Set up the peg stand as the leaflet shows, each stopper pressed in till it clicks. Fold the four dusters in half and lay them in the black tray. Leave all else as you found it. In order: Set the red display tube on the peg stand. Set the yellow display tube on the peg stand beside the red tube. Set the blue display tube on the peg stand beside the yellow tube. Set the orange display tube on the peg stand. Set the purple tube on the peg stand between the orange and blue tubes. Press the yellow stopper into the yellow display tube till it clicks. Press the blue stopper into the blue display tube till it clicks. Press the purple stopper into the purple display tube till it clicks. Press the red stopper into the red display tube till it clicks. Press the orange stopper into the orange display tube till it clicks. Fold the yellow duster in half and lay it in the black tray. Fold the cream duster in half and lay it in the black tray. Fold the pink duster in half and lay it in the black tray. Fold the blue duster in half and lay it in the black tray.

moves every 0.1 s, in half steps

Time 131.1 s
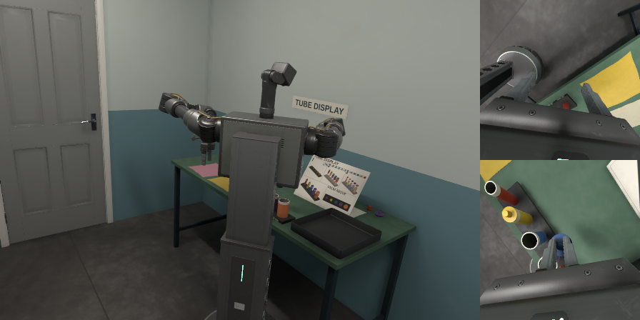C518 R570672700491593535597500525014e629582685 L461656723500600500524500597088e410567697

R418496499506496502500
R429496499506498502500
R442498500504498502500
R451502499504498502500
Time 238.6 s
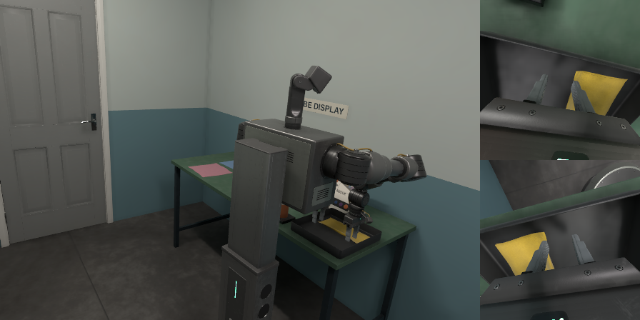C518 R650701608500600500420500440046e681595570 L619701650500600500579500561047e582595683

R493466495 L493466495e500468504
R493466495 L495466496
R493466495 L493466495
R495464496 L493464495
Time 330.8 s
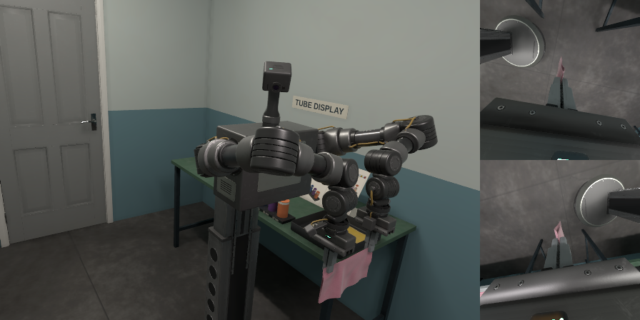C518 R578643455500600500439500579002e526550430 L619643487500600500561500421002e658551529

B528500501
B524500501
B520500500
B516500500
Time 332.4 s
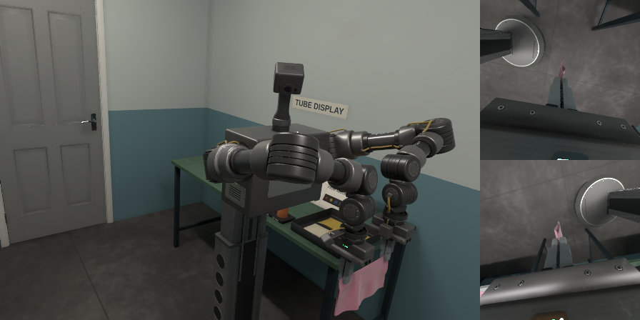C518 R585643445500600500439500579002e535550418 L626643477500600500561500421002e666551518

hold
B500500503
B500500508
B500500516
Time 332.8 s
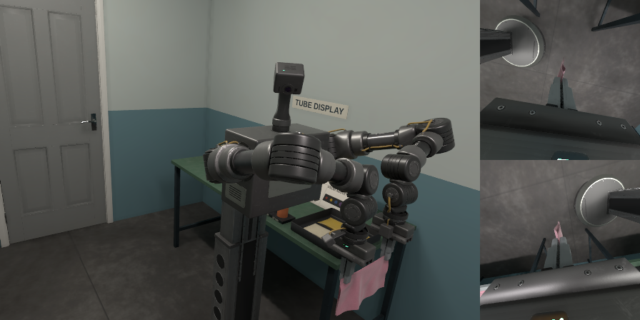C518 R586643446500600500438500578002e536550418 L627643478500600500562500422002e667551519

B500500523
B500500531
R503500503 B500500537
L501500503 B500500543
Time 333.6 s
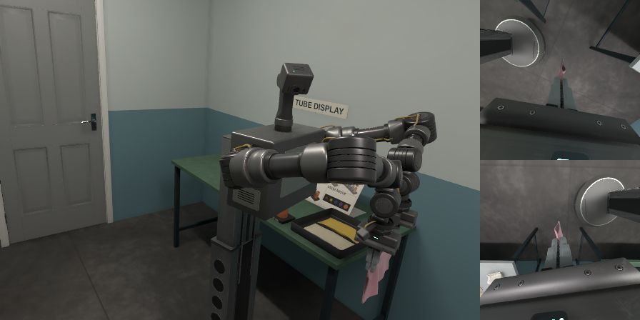C518 R611643462500600500420500560002e567550422 L642643504500600500580500440002e670551551

B500500571
L501500503500498500500 B500500575
R502498501 B500500580
R501498503 B500500582
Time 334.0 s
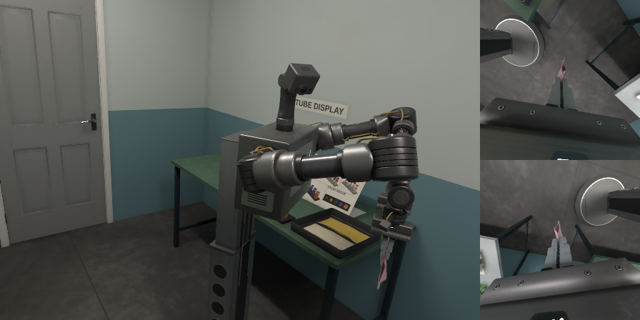C518 R629643481500600500409500541002e594550432 L650643529500600500592500460002e667551580

R499498502500498500500 L499498502 B500500585
B500500586
B500500588
B500500588
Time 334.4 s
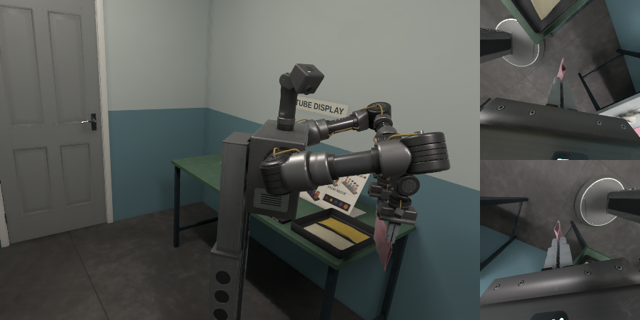C518 R643643507500600500401500517002e621550450 L652643558500600500599500484002e656551612

B500500589
R500500500 B500500590
B500500589
B500500587
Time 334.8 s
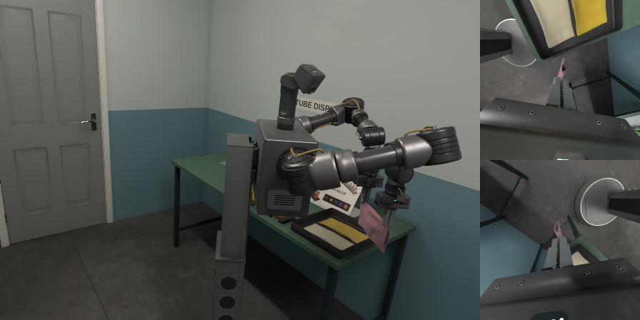C518 R651643536499600500400500491002e644550476 L646643588500600500600500509002e636551640

B500500584
B500500581
B500500579
B500500575
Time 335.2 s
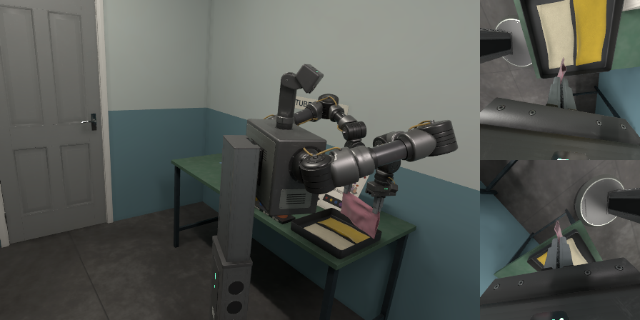C518 R651643563499600500405500468002e658550503 L634643612500600500595500532002e612551662

B500500570
B500500565
R499500497 B500500560
B500500555
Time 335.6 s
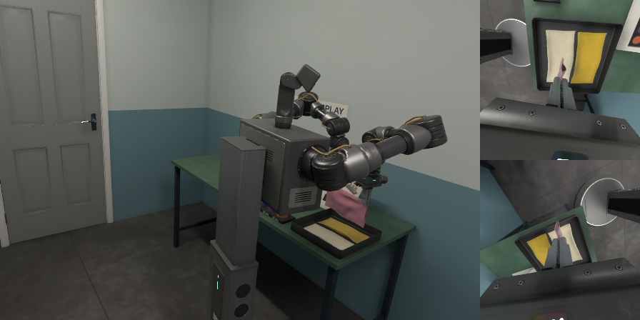C518 R646643584500600500413500451002e665550528 L621643630500600500587500549002e590551674

B500500549
L501500498 B500500542
B500500536
B500500529
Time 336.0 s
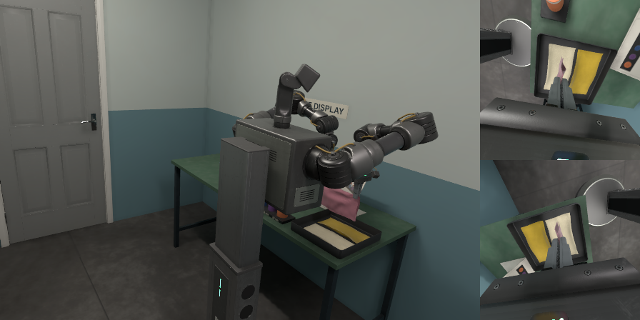C518 R642643597500600500419500442002e667550544 L611643639500600500581500559002e574551680

R502500496 B500500522
B500500515
R502498496500502500500 L502500496 B500500508
hold
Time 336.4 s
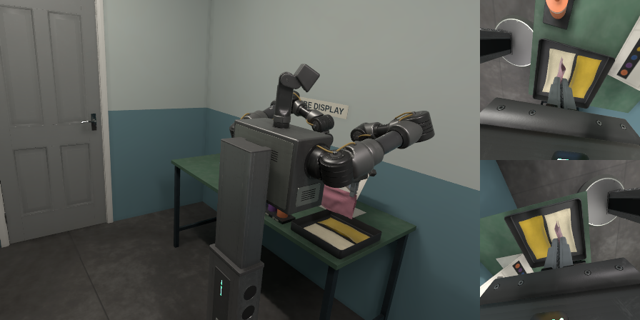C518 R640643601500600500421500439002e667550550 L608643642500600500579500562002e567551682

hold
hold
hold
hold
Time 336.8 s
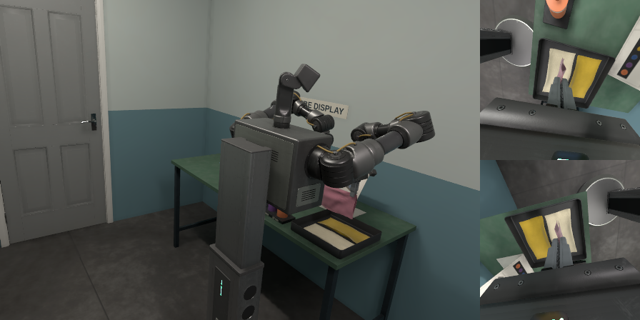C518 R640643600500600500421500439002e667550550 L608643642500600500579500562002e568551682

hold
hold
hold
hold
R505502504 L505502504
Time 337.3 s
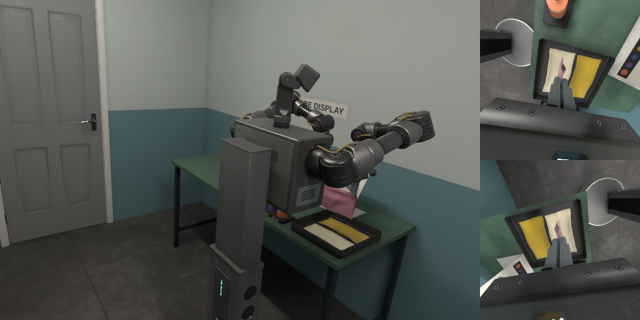C518 R640643600500600500421500439002e667550550 L608643642500600500579500562002e568551682

R510504508 L510504508
R518508514 L518508514
R525510519 L525510519
R531514524 L531514524
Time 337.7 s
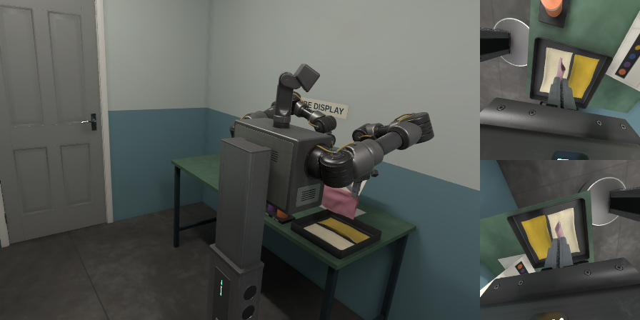C518 R644644603499600500421499439002e667552551 L612645645500600500579500562002e569553682

R536516528 L535516530
R545520533 L544520535
R549522538 L551522540
R553524539 L552524541
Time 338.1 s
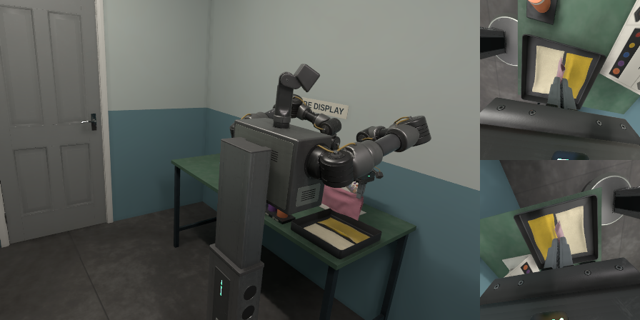C518 R653648610499600500421499439002e667555554 L621649651500600500579500562002e571556681

R552524541 L552522541
R552524541 L552522541
R552522541e485516533 L552522541e526514478
R553524539 L552522541
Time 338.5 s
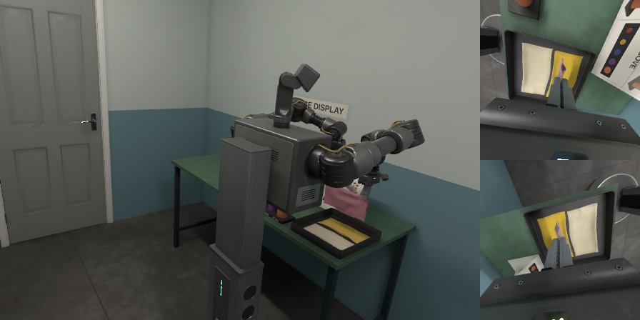C518 R663653618499600500421499439002e665560560 L631653659500600499579501562002e576560678

R553522539 L552520541
R553522539 L551522540
R552524541 L552524541503502499500
R551526540 L551524540
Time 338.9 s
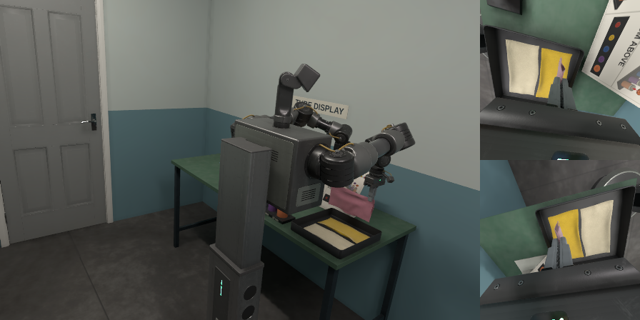C518 R673658626499600500421499439002e660565568 L641658667500600500579500561002e582565672

R548528537 L548528537
R539534531 L541532532
R531542524 L531542524500500500500
R520548515 L521546517
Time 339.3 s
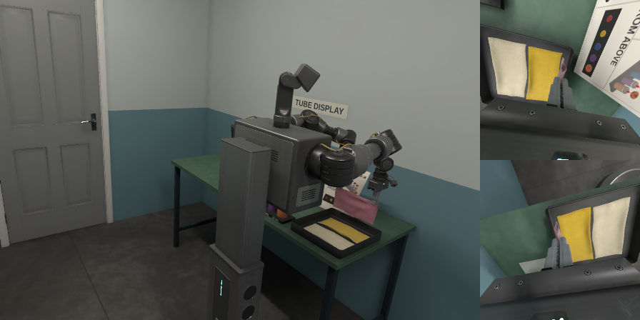C518 R680664631499600500421499439002e653575577 L648664673500600500579500561002e590573664

R511548509 L511548509
R505546504 L505548504
R502542501 L500544500
R501536498 L500536500
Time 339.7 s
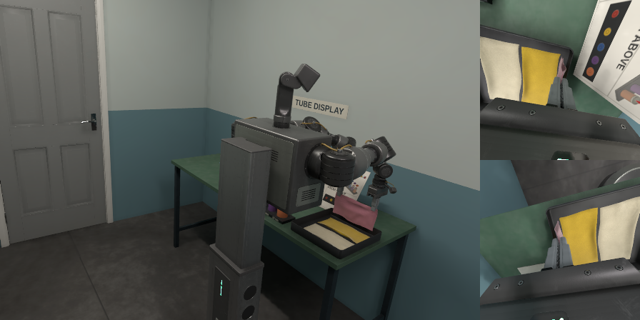C518 R682674632499600500421499439002e650583580 L650674674500600500579500561002e592581661

R500532500 L500530500
R500524500 L500522500
R500516500 L498518499
hold
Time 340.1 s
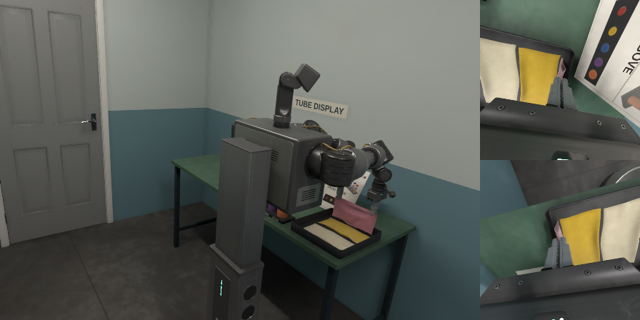C518 R682678632500600500421500439002e649587581 L650678674500600500579500561002e593585660

R498502499
hold
hold
L500500500
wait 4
R499506497 L498504499
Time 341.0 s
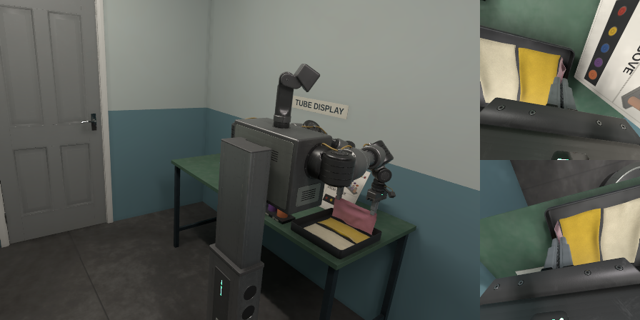C518 R682678632500600500421500439002e649587581 L650678674500600500579500561002e593585660

R497512497 L496512498
R493520495 L493520495
R492524494 L492524493
R489524491 L489524491
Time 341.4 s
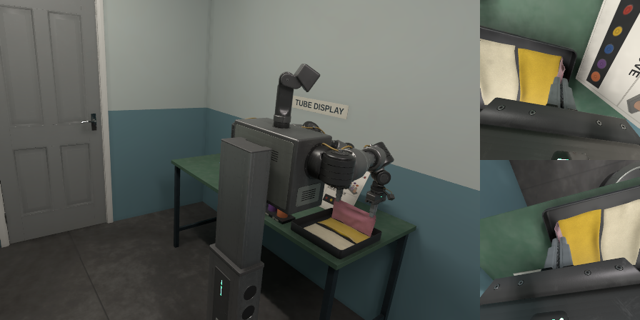C518 R681682631500600500421500439002e650589580 L649682673500600500579500561002e592587660

R486522488e514514486 L485524489
R483520484e519514480 L482520486
R481520483 L480518485
R480518485 L480518485
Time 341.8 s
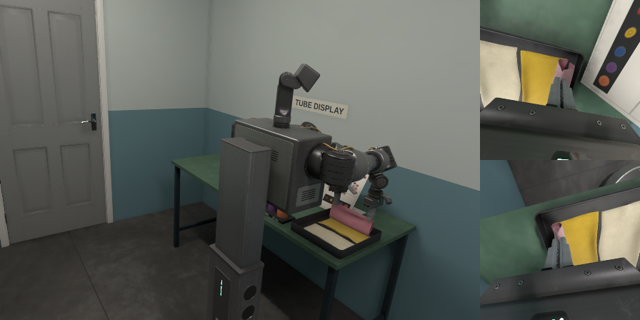C518 R678686629500600500421500439002e653591577 L646686671500600500579500561002e590588664

R480518485 L480518485
R480518485 L481518483
R482520486 L481520483
R482520486 L482522486
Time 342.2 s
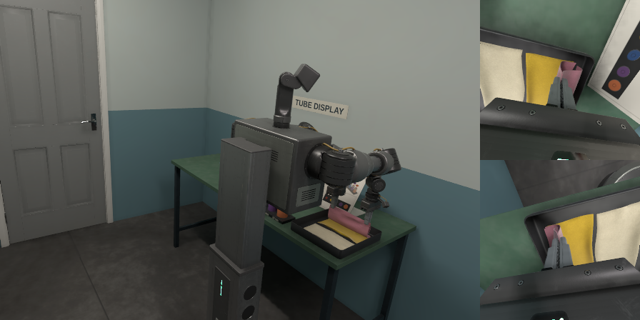C518 R674690626500600500421500439002e657592574 L642690668500600500579500561002e588590667

R482522486 L482522486
R484522487 L483522489
R484522487 L483522489
R486522488 L483524489
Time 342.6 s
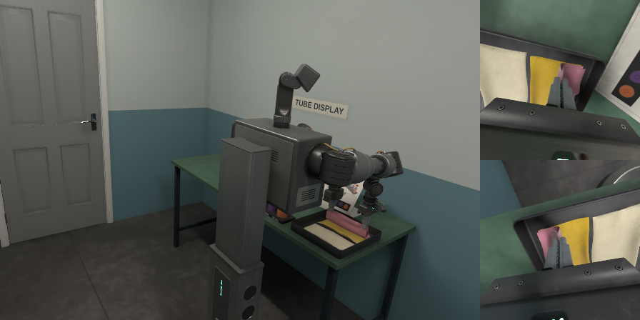C518 R671694624500600500421500439002e659595571 L639694665500600500579500561002e586592669

R484524487 L484524487
R484524487 L484524487
R484524487 L486522488
R484522487 L484522487
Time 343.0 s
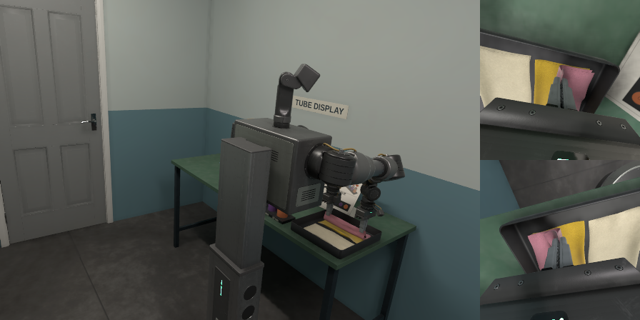C518 R668698622500600500421500439002e660597569 L636698663500600500579500561002e585595670

R482522486 L482522486
R482520486 L482520486
R482520486 L481520488
R482520486 L480520485
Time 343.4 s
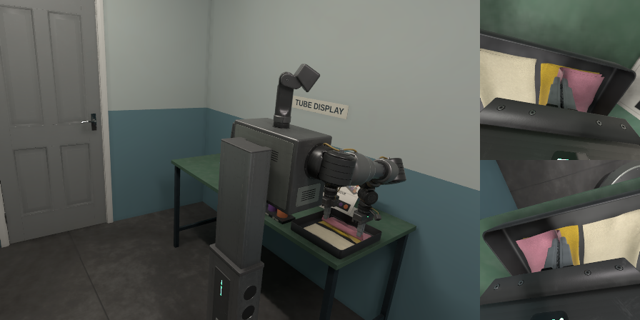C518 R664703619500600500420500439002e661600567 L632703660500600500579500561002e583597671

R480520485 L480520485
R482516486 L482516486
R485512489 L485512489
R489510491 L489510491
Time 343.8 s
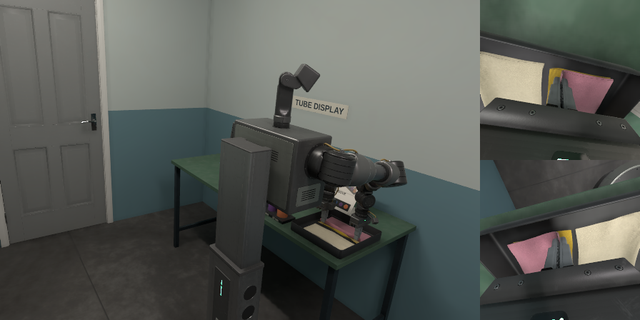C518 R661706616500600500420500439002e661602565 L629706658500600500579500561002e582600672

R492508493 L492508494
R495504496
hold
hold
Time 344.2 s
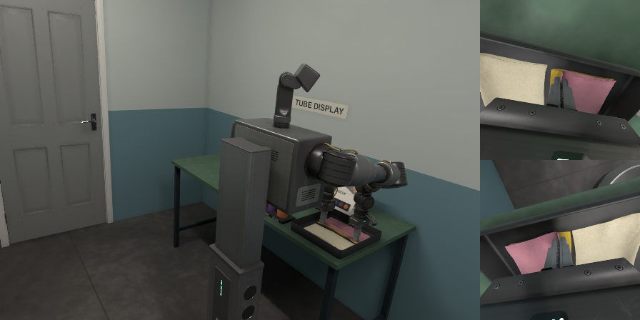C518 R660707615500600500421500439002e662603565 L628707657500600500579500561002e582600673

hold
hold
R500500500500500500513 L498500499500500500514
hold
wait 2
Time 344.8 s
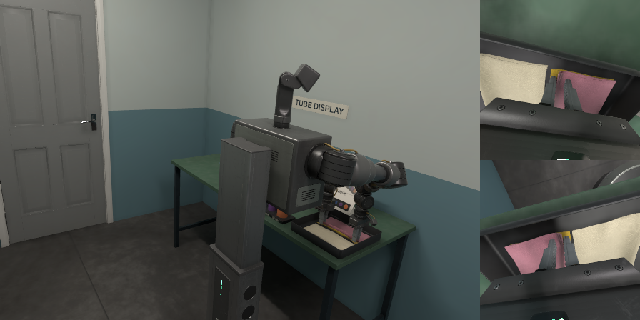C518 R660707615500600500421500439015e662603565 L628707657500600500579500561016e581600673

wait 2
R499500497 L499500497
R492498493 L492500493
R486496488 L484498487
R478496485 L476496484
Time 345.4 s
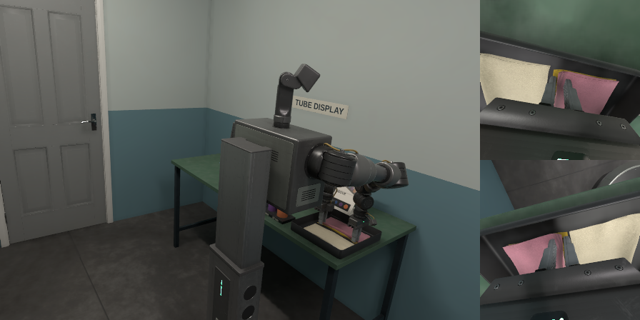C518 R658707614500600500421500439015e663603564 L626707656500600500579500561016e581600674

R478494485 L479494483
R484488487 L484488487
R492478494 L492480493
R497472497 L496472498
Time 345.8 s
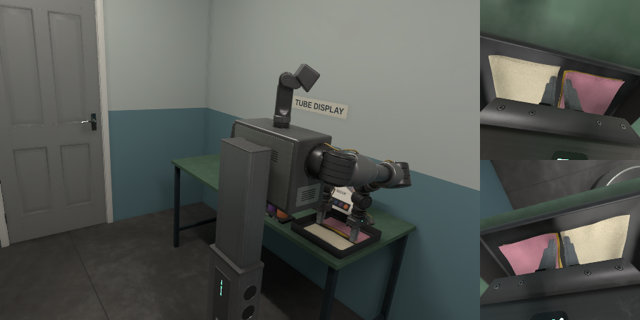C518 R655705612500600500421500439015e664601562 L623705653500600500579500561016e579599676

R498468499 L498468499
R499460497 L498458499
R500450500e509460499 L500450500
R500444500 L502442501
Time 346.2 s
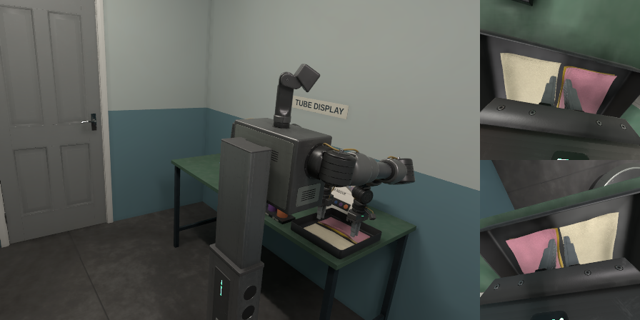C518 R655697612500600500420500439015e666596561 L623697653500600500579500561016e578594678

R500444500 L501442498
R501444498 L501444498
R503442497 L502444496
R502444494 L504444495
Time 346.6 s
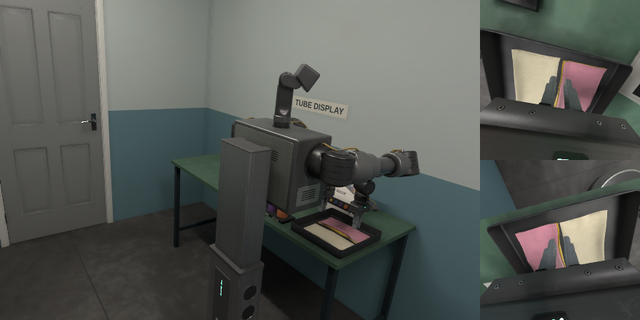C518 R655686611500600500420500439015e668588559 L623686653500600500579500561016e578586680

R502444494 L507444494e503454499
R505444493500502500500 L505446493499502502500
R506446492 L505446493
R506452492 L507450492
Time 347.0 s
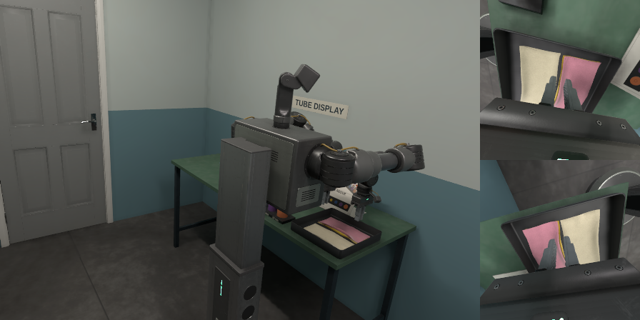C518 R656675610500600500420500440015e670581556 L624675652500600500580500560016e578578679

R503460493 L507458494
R502468494 L504470495
R503478497 L502478496
R503488499
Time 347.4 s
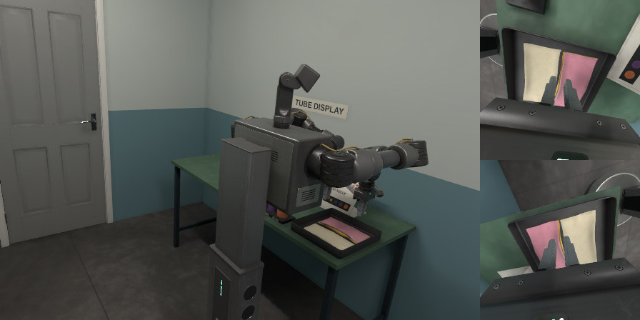C518 R657669609500600500420500440015e671576554 L625669651500600500580500560016e578573679

hold
L500500500
hold
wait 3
B500500497
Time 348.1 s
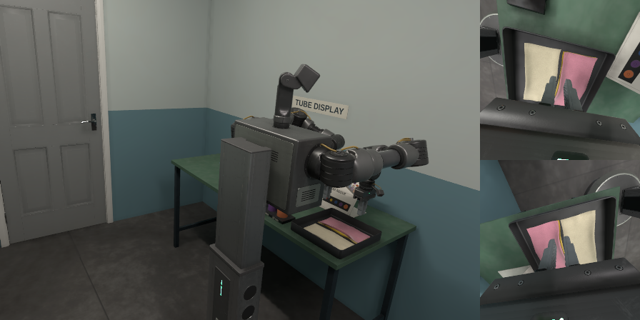C518 R657668609500600500420500440015e671576554 L625668651500600500580500560016e578573679

B500500492
B500500484
B500500477
L502500496 B500500471
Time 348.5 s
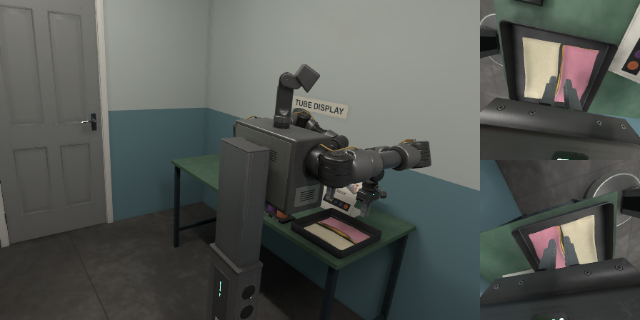C518 R659668603500600500417500444015e671576549 L630668646500600500583500556016e583573677

B500500465
R501500498 B500500458
B500500453
L501500498500502500500 B500500448
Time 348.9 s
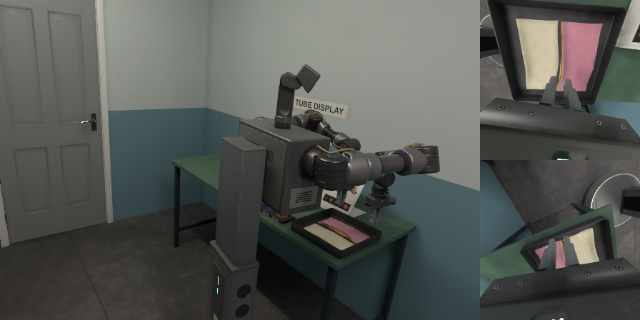C518 R665668587500600500411500455015e670576534 L641668634500600500589500546016e597573670

R499498497 B500500442
B500500437
B500500432
R499500497500502500500 L501498498 B500500428
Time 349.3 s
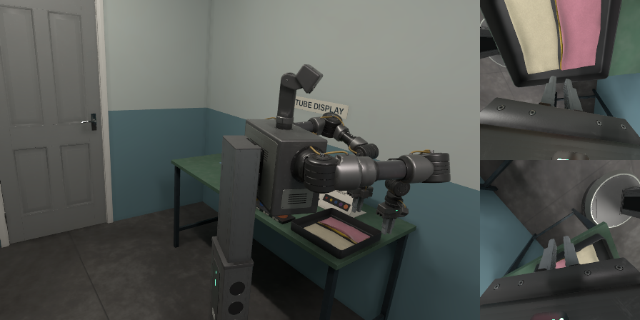C518 R670668562500600500404500472015e665576510 L655668613499600500596501528016e617573657

B500500424
B500500421
B500500418
B500500417
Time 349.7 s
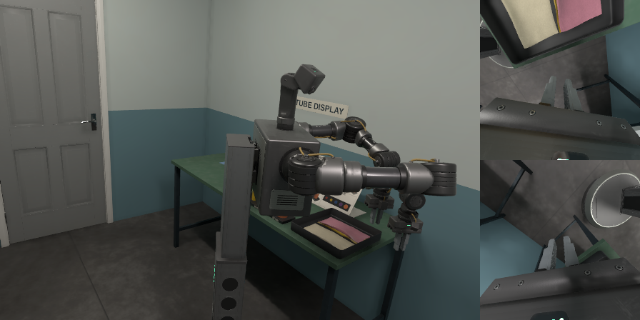C518 R669668531500600500400500495015e653576482 L666668584499600500600501505016e639573636

L498500499 B500500413
B500500411
R499500497 B500500411
B500500411
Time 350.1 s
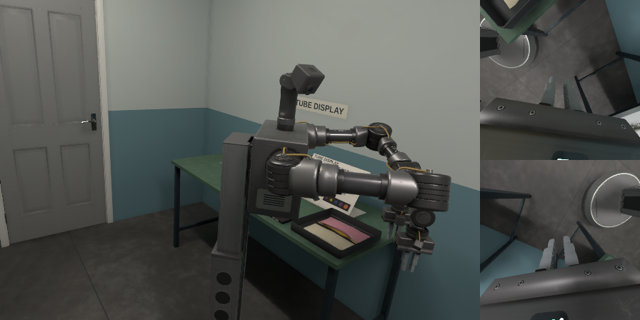C518 R659668498500600500402500521015e631576454 L670668549499600500598501480016e658573607

B500500411
R499498502 B500500411
B500500411
B500500414
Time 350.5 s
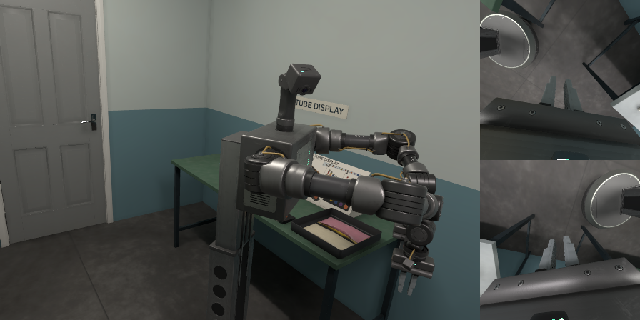C518 R642668468500600500411500545015e604576433 L665668515500600500590501456016e668573574

B500500414
B500500418
B500500420
B500500424
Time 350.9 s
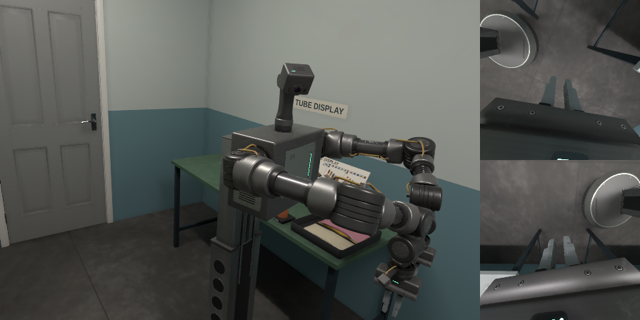C518 R620668445500600500424500565015e574576420 L653668485500600501577501436016e670573542

B500500426
B500500432
B500500436
B500500442
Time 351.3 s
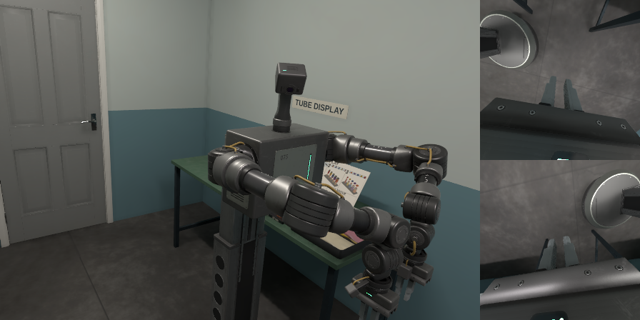C518 R598668431500600500438500578015e547576415 L638668464500600501563501422016e665573515

R501500503 B500500446
L501500503 B500500452
B500500458
R502500501 B500500463
